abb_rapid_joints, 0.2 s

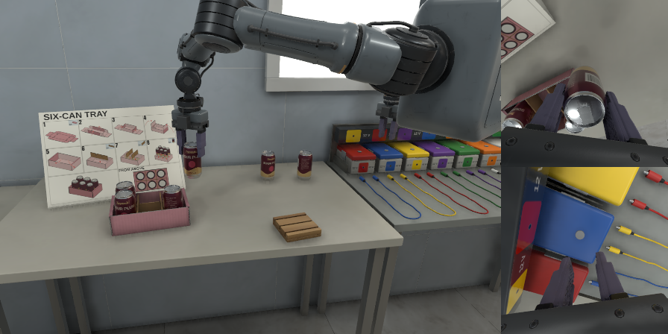R joints 120 71 -131 132 -74 -1 56, 339 -342 149, 0 0 -100, -100 -2 0, 32. L joints 108 46 -121 79 -75 16 -121, 556 392 179, 0 0 -100, -88 -47 0, 52. Torso joints 580. Base. Camera -292 895 511, 70 -61 -36, -65 -76 2
T_ROB_R: MoveAbsJ [119.9,70.6,-131.0,131.6,-74.0,-1.2,56.3], vmax, fine, tool0;
T_ROB_R: g_MoveTo 32.1;
T_ROB_L: MoveAbsJ [108.1,46.5,-121.0,78.8,-74.8,15.6,-120.6], vmax, fine, tool0;
T_ROB_L: g_MoveTo 52.0;
Set_torso [580.4];
Set_base [0.0,0.0,0.0];

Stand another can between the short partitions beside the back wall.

T_ROB_R: MoveAbsJ [119.9,70.5,-131.0,131.6,-74.0,-1.2,56.3], vmax, fine, tool0;
T_ROB_L: MoveAbsJ [111.0,50.3,-122.9,76.4,-77.1,16.8,-129.6], vmax, fine, tool0;
T_ROB_L: g_MoveTo 43.9;
Set_base [0.0,0.2,0.0];
